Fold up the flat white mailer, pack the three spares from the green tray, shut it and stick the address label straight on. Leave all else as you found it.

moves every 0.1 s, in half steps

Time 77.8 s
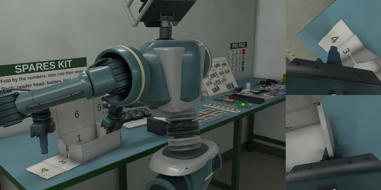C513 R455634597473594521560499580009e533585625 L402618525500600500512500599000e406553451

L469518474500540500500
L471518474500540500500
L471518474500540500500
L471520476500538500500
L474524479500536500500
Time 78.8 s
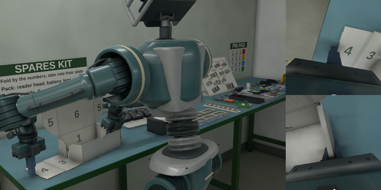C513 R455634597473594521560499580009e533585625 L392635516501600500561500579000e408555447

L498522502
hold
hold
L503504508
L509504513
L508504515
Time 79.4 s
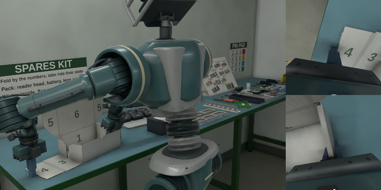C513 R455634597473594521560499580009e533585625 L393637517500600500561500579000e408556448

L505504509502500498500
L503498508513500489500
R502522504 L503490508524500481500
L503484508533500476500
L505482509533500476500
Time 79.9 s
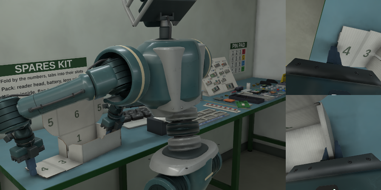C513 R455634597473594521560499580009e533585625 L393635517511599513560483578000e409555443

L505486511533500476500
L505490511531500475500
L505490511533500476500
L507488513533500476500
L508484515533500476500
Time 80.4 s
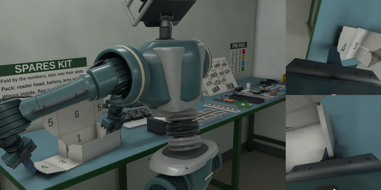C513 R455634597473594521560499580009e533585625 L394632518530587539553450569000e413555437

L510480517531500473500
L514472522531500473500
L517464524531500475500
L517456524531500477500
L517454526527500479500
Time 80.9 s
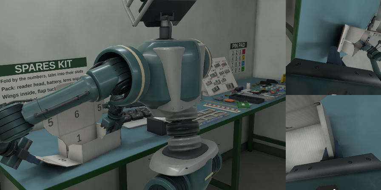C513 R455634597473594521560499580009e533585625 L397624523547564561539424551000e414558436

L521454531520500484500e498496500
L524452533515500490500
L526454537
L528460539502500496500
L528474539
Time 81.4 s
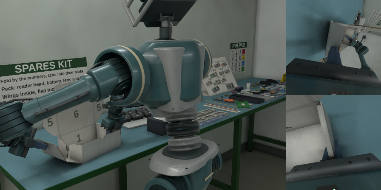C513 R455634597473594521560499580009e533585625 L403612531552553567532415542000e414556436

L524490535
L514522522
L503552508498500502500
L502564504
L505556509
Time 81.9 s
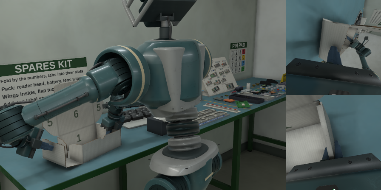C513 R455634597473594521560499580009e533585625 L407618535551554567533416543000e413560439

L514522520
L521488529
L516480522
hold
hold
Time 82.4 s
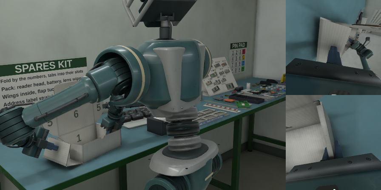C513 R455634597473594521560499580009e533585625 L410619540551554567533416543000e413561440

hold
L486514484489500509500
L471528469478500516500
L468538462472500519500
L473542469471500521500e492480503
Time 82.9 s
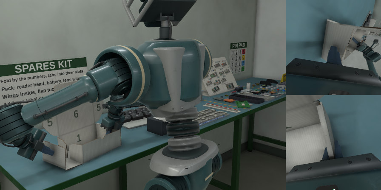C513 R455634597473594521560499580009e533585625 L406623534546566559540425553000e413559440

L486550482469500523500
L494552497471500523500
L500536504482500514500
L500512504496500504500
L503488508509500493500
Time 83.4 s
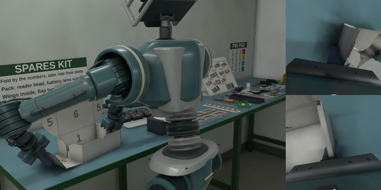C513 R455634597473594521560499580009e533585625 L404632532535581546550442565000e411558443

L508470515520500484500
L512462519526500481500
L514460522524500481500
L517462526520500484500
L517466526516500488500
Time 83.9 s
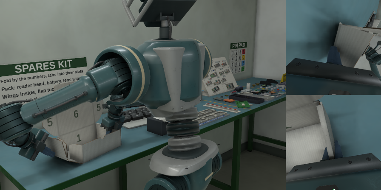C513 R455634597473594521560499580009e533585625 L408623537546566560540425552000e412559441

L502488504502500496500
L482514480491500507500
L472536467484500512500
L475546471482500512500
L486552484485500510500
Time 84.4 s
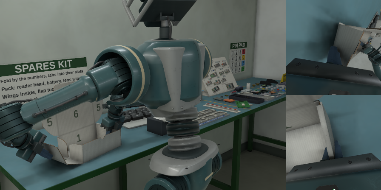C513 R455634597473594521560499580009e533585625 L405627533543571556543430556000e412559440

L496550500489500509500
L511538513
L517520524502500498500e494508517
L519490528511500489500
L517466526518500484500
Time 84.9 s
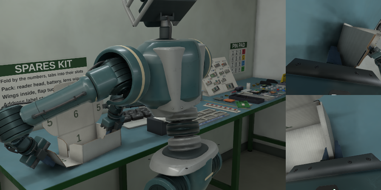C513 R455634597473594521560499580009e533585625 L407633535542573554544431558000e411561443

L524454535522500482500
L529456542522500484500
L535462548520500486500
L535470546516500488500
L524484533509500491500
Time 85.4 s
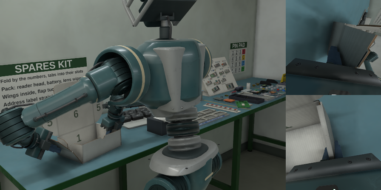C513 R455634597473594521560499580009e533585625 L413622543550556565534417545000e412563443

L512498518
hold
hold
L502504504500500500500
hold
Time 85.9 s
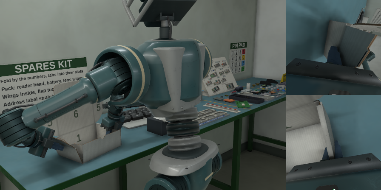C513 R455634597473594521560499580009e533585625 L414621545551554567533416543000e412563444

L502504504500500500540
L501498506500500500540
L503492508500500500540
L505486511500500500540
L505482511500500500539
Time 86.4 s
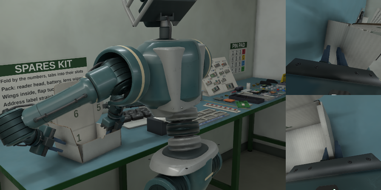C513 R455634597473594521560499580009e533585625 L415619546551554566533416543026e412563444

L509484513500500500500
L514486520
L517490524
L517492524
L517494526496500504500
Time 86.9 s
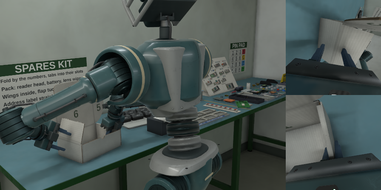C513 R455634597473594521560499580009e533585625 L419616550551554566533416543055e411563445

L517498526489500507500
L514500522480500514500
L509506513474500519500e478470530
L505508509469500523500
L505510509469500523500
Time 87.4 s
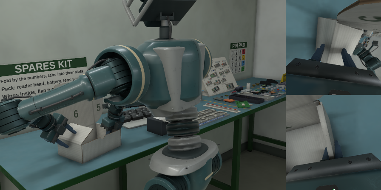C513 R455634597473594521560499580009e533585625 L422616555543572555544430557055e407558452

L503512506469500525500
L503512506469500525500
L502514504469500525500
L502514504471498527500
L502516504474496531500
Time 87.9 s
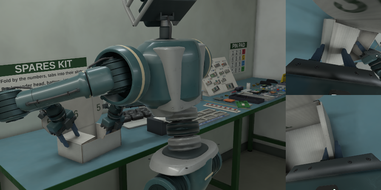C513 R455634597473594521560499580009e533585625 L423618556524591534556459572055e402553464

L502516504478496534500
L500518504480496534500
L500516504482496532500e496490556
L500518502482496532500
L498520500482498532500
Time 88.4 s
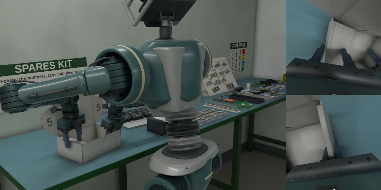C513 R455634597473594521560499580009e533585625 L423621556494598518561490579055e401551478

L496536498496498532500
L493550495511498529500
L490552485512500519500
L484540478507500509500
L486524484
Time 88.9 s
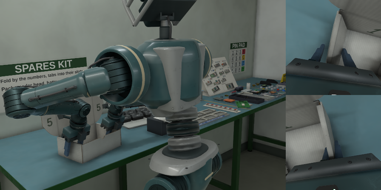C513 R455634597473594521560499580009e533585625 L421631554474594521561499579056e402556479

L493512493
hold
hold
L494502495498500502460
L491502493498500502460
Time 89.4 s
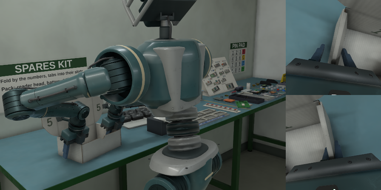C513 R455634597473594521560499580009e533585625 L420632553473594521561500579052e402557478

L491500493498500502460
L489500493496500504463
L487500490493498505500
L487500492493498505500
Le499494508
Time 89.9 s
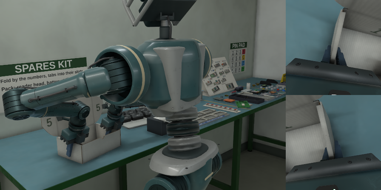C513 R455634597474594521560499580009e533585625 L420631552472594520561501579012e402556478

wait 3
L496502502496500502497
hold
hold
L496512502
L498520504
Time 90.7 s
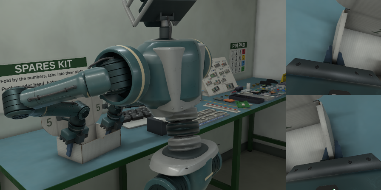C513 R455634597474594521560499580009e533585625 L420631552472594520562502579009e402556478

L498528504
L498534504496500502504
L500540504496500502500
L500540504
L502536502
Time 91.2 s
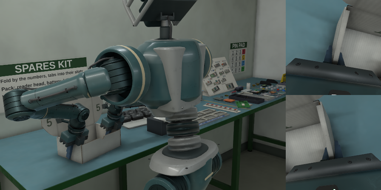C513 R455634597474594521560499580009e533585625 L420634552472594520561501579010e402557478

hold
hold
hold
hold
R498504504500500500500 L498504504500500500500
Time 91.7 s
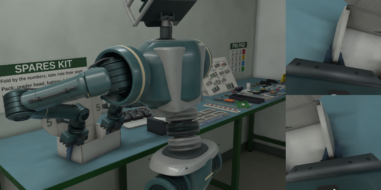C513 R455634597474594521560499580009e533585625 L420634552473594520561501579009e403557478

hold
hold
hold
R500500500500500500500 L500500500500500500500
hold
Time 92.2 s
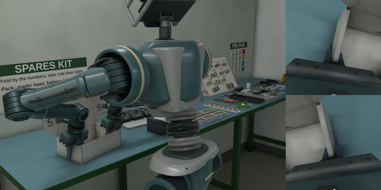C513 R455634597474595519560501580009e533585625 L420634552473594519561501579009e402557478

hold
hold
hold
R500502500500500500537 L500502500500500500527
hold
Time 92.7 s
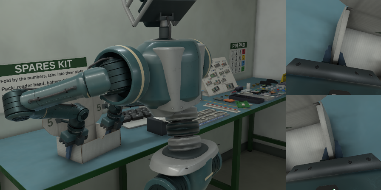C513 R455634597474595519560501580015e533585625 L419634552473594520561501579019e402557478

L500502500
hold
hold
hold
hold
hold
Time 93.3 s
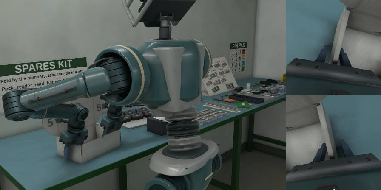C513 R455634597474595519560501580046e533585625 L419634552473594520561501579036e402557478

R502492502508502499500 L500496500498500504500
R506474505510502499500 L502482500497500506500
R508450501504502496500 L506458499498500502500
R510426497495502493500 L509432495495500493500
R511412493485500486500e473454527 L507412489490500483500
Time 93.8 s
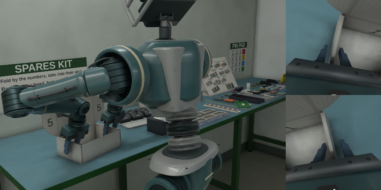C513 R456624597477595522561497579046e530582627 L420626552473595517561503579036e402554478

R515408494478500479500e470434537 L508400483487500474500
R531422512478506481500e496434538 L508404467485500472500
R554450538483518488500 L505420440487500476500
R573478563491526495500 L501438418488498482500
R580492574494528497500 L499446405489500487500
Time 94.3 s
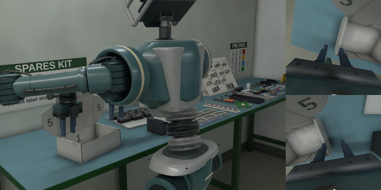C513 R467608604490599509569501572046e536569636 L422603540493600506561499579036e400542466

R580496578496528498500 L497452407491500489500
R580498578498528498500 L496460413491500491500
R580500578498528498500 L497472437493500493500
R582500578496528500500 L499486470
R581498580496528500500
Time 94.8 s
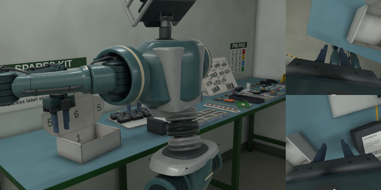C513 R487607624493599508585502552046e563560639 L421594522500600501561499579036e405538448

R579498580498528498500 L500502500
R580498578498528498500
R580498578496528500500
R580496578496528500500
R580498578498528498500
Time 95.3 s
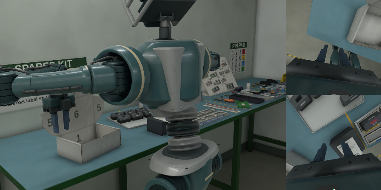C513 R508607644495600506596503529046e585544634 L421594522500600500561500579036e405538448

R580498576498526498500
R580498576496526500500
R580498578496528500500
R580498576496528500500
R580498576496528498500
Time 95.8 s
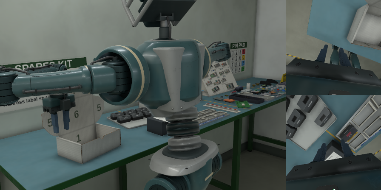C513 R529606664498600504600502504046e594532628 L421594522500600500561500579036e405538448

R580498576496528498500
R580498576496528500500
R580498578498528500500
R578498575498528498500
R574500571496528498500
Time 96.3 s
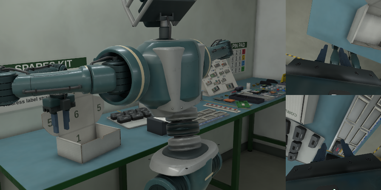C513 R550606685499600501598501479046e595531627 L421594522500600500561500579036e405538448

R556500555498520500500
R527500527500510500500
hold
hold
hold
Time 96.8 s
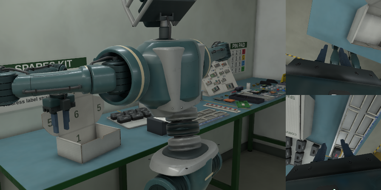C513 R557605692500600500595500469046e594533629 L421594522500600500561500579036e405538448

hold
R502500500
hold
R502500500
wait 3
B499498501
B497495503
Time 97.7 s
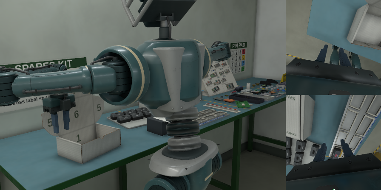C513 R558605692500600501595500470046e594533629 L421594522500600500561500579036e405538448

B495493505
B494491507
B492489509
R500500500 B491487510
B489485512
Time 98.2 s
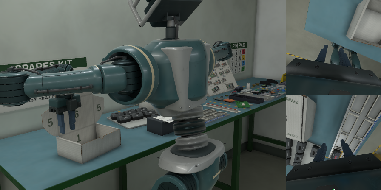C513 R559605695500600500596500472046e597533632 L428594521500600500559500581036e413538447

B488482513
B487480515
B486478516
B484476518
B483474520
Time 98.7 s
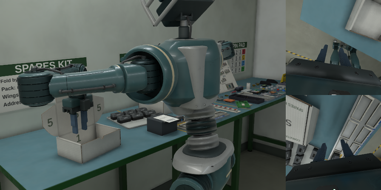C513 R561605702500600500598500478046e602533641 L440594520500600500554500584036e429538445

B481473521
B480471522
B479469523
B479467525
B478466526
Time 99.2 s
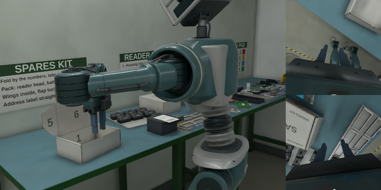C513 R563605711500600500599500486046e609533653 L458594519500600500547500589036e452538444

L500500500 B477465527
B476464528
B475462529
B474461529
B474460530
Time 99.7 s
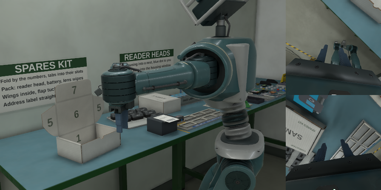C513 R564605722500600500600500497046e616533669 L480594521500600500537500593036e481538445

B473459531
B473458532
B472458532
B472457532
B472457532
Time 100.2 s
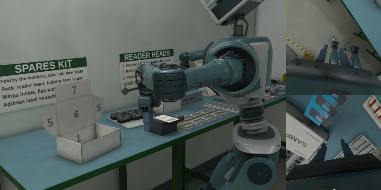C513 R565605735500600500600500508046e622533688 L504594525500600500526500597036e514538450

B472457532
B472457533
B472457533
B472457533
B472457532
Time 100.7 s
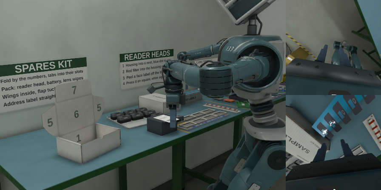C513 R563605748500600500598500520046e626533708 L528594532500600500514500599036e547538459

B473458531
B473458531
B473459531
B473460531
B474461530
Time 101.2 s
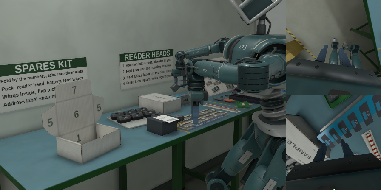C513 R561605760500600500595500531046e627533728 L550594542500600500503500600036e577538471

B475462529
B476463528
B476464527
B477465526
B478467525
